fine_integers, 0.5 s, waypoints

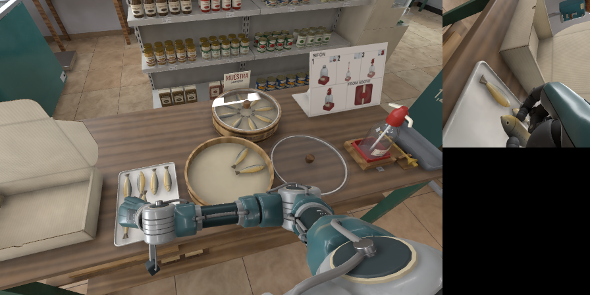R 474 42 873, 49 -25 -84, 48 88 1, 13, tips 18 27 107, 18 65 108, 7 44 65, -10 43 57, -22 41 52. Base. Camera 122 -39 1497, 58 -30 -76, -47 -88 0
47358,4181,87310,6424,24896,-1743,1263,1757,2729,10672,1790,6535,10770,660,4449,6468,-978,4265,5714,-2161,4077,5239,0,0,0

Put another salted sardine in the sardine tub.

46437,-4162,93331,2295,25171,-640,0,1758,3129,10472,1891,5984,10568,660,4449,6368,-978,4266,5613,-2145,4129,5191,-20,-4,2
